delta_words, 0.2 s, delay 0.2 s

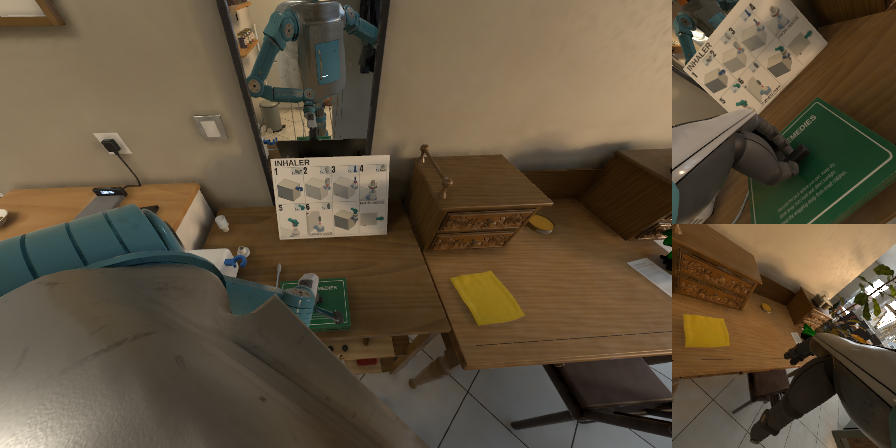R 555 343 -16, 0 100 0, 67 0 74, 96, tips 15 -12 123, 21 106 124, 4 106 125. L -68 632 280, 0 100 1, 4 1 -100, 9, tips 15 -34 124, 20 -58 125, 4 -58 125. Base. Head 42 48. Camera 687, 0 74 68, 100 0 0

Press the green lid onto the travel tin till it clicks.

R right 0 L down 1 away 1 close 9t502482493i499513495m501507497 B500500500
